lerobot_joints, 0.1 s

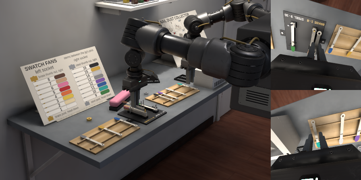R joints 96 41 -114 87 -70 6 141, 559 -361 51, 0 0 -100, 9 100 0, 21. L joints 96 1 -114 69 -70 14 156, 590 63 70, 0 0 -100, 6 100 0, 9. Torso joints 688. Base. Camera -304 1290 743, 55 -75 -37, -81 -59 0
{"right_j1.pos": 96.1, "right_j2.pos": 40.7, "right_j3.pos": -114.3, "right_j4.pos": 86.8, "right_j5.pos": -70.0, "right_j6.pos": 5.8, "right_j7.pos": 141.2, "right_grip.pos": 19, "left_j1.pos": 96.5, "left_j2.pos": 1.4, "left_j3.pos": -114.0, "left_j4.pos": 69.3, "left_j5.pos": -69.8, "left_j6.pos": 14.3, "left_j7.pos": 155.9, "left_grip.pos": 8, "t1.pos": 688.1, "forward.pos": 0.0, "left.pos": 0.0, "turn_left.pos": 0.0}

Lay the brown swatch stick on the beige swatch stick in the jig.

{"right_j1.pos": 95.9, "right_j2.pos": 40.7, "right_j3.pos": -114.4, "right_j4.pos": 86.6, "right_j5.pos": -69.8, "right_j6.pos": 5.8, "right_j7.pos": 141.0, "right_grip.pos": 19, "left_j1.pos": 96.3, "left_j2.pos": 0.4, "left_j3.pos": -114.1, "left_j4.pos": 68.3, "left_j5.pos": -69.8, "left_j6.pos": 14.5, "left_j7.pos": 156.0, "left_grip.pos": 0, "t1.pos": 688.0, "forward.pos": 0.0, "left.pos": 0.0, "turn_left.pos": 0.0}
